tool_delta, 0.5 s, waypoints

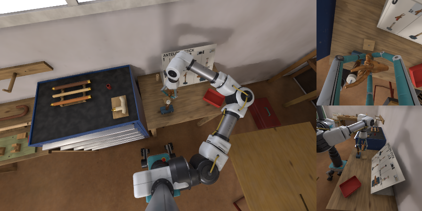R 82 772 378, 0 100 0, 100 0 4, 20, tips 0 -16 199, 16 7 199, -12 10 199. Base. Camera 1713, 0 93 36, 100 0 0

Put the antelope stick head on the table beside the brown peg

R509502551500500453485t500517495i473490490m521483490 B500500500
